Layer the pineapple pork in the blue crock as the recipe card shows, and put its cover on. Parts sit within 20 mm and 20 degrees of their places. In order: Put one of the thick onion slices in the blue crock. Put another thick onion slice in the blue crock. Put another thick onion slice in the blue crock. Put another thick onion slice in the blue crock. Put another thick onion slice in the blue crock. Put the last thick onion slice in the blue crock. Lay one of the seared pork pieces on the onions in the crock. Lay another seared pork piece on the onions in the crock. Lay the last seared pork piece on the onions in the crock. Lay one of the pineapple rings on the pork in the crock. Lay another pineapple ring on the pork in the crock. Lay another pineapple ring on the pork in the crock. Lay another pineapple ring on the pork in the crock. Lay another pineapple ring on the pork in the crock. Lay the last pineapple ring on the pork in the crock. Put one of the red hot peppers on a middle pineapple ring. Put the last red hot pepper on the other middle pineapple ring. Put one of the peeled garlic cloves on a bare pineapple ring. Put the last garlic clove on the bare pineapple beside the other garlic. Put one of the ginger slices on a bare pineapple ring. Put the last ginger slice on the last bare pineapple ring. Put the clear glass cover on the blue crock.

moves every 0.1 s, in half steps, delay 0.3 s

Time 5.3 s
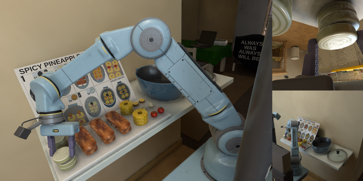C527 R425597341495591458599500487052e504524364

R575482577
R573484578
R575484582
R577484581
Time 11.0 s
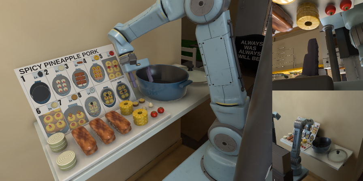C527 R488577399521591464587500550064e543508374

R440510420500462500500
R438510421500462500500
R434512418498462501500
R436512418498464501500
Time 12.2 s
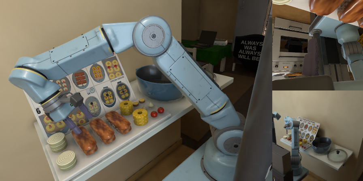C527 R444584346542590491520500598064e502526366

R485504483
hold
hold
hold
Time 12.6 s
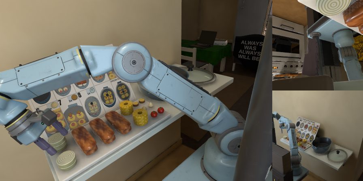C527 R432586332543590498504500600064e488538356

R502524504
R503548505
R503560505
R502558504
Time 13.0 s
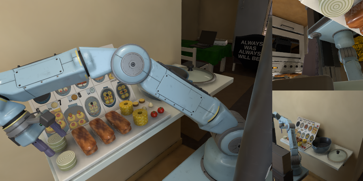C527 R432586332542591498504501600064e488538356

R501544502
R500530500
R500516500
hold
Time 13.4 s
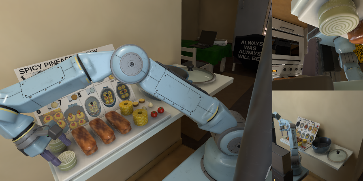C527 R432598333543590498504501600064e487539358

hold
hold
R500500500501500502485
hold
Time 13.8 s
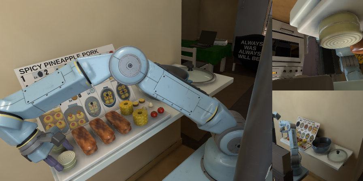C527 R432602333542591498504501600064e487540359

hold
hold
hold
hold
R500488500
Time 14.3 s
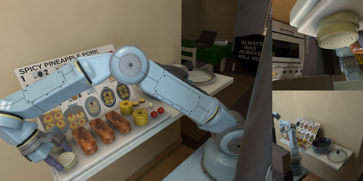C527 R432602333542591498504500600054e487540359

R503468501
R518454518
R540450543
R560456564
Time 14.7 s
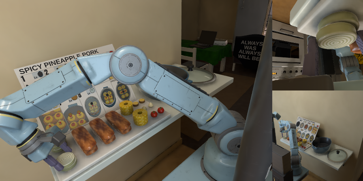C527 R432601333542591498504500600052e487540358

R568468572
R570476577
R574478580
R573480578
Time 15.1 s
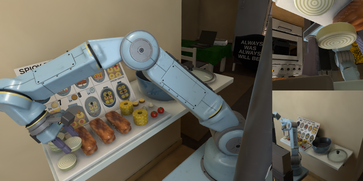C527 R441591341542591498504500600052e497530363

R572482576501500497500
R573480578
R573480578
R573480578
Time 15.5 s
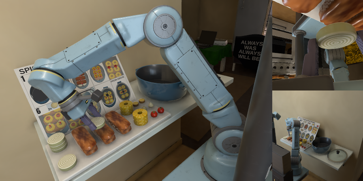C527 R457586357541591498504501600052e514519369

R573480578
R572480576
R573480578
R570482577
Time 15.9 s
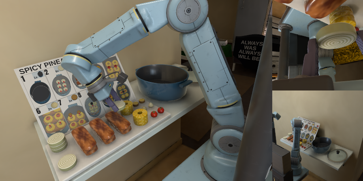C527 R474582374542591498504500600052e530511371

R571482579
R573484578
R573488578
R572494576
